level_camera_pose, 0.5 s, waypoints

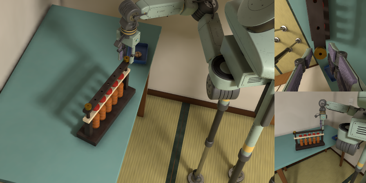R 48 1327 1349, 0 100 0, -83 0 56, 36. Base. Camera 2300, 5 75 66, 100 -7 0
R512832587500600500417500556036 B500500500

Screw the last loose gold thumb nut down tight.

R512832587500600500412500452036
